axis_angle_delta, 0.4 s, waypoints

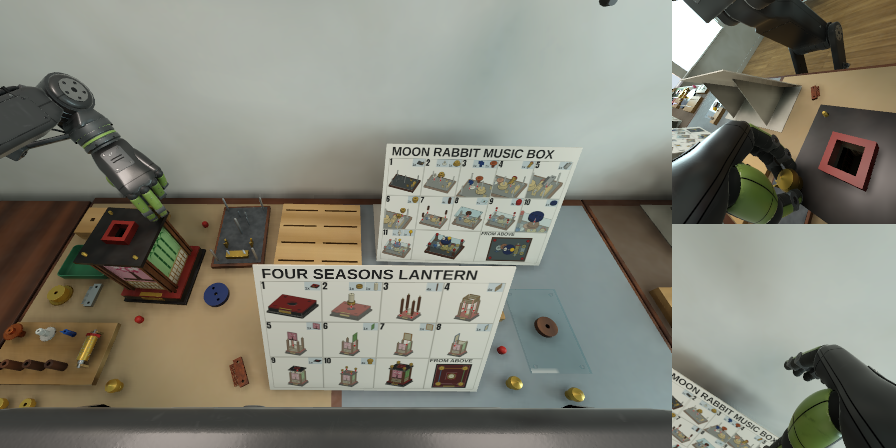R 531 -290 571, -1 0 -100, 100 0 -1, 96, tips 15 -12 123, 21 106 124, 4 106 125, -13 107 122, -28 104 102. L 459 377 213, 1 -1 -100, 65 76 0, 17, tips 16 -30 124, 24 -63 125, 6 -61 125, -10 -43 56, -22 -42 51. Base. Head 0 55. Camera 97 0 682, 57 0 -82, 0 -100 0

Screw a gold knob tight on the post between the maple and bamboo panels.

right position: -0.1 -0.1 0.0; thumb: 0.0 0.0 0.0; index: 0.0 0.0 0.0; middle: 0.0 0.0 0.0; ring: 0.0 0.0 0.0
left position: 0.0 0.0 0.1; rotation: 0.01 0.00 -1.00 19.7; gripper: 2.1; thumb: 0.0 0.3 0.0; index: 0.0 -0.3 0.0; middle: 0.0 -0.3 0.0; ring: 0.0 0.0 0.0; little: 0.0 0.0 0.0
base: 0.0 0.0 0.0
head: -0.2 -0.1
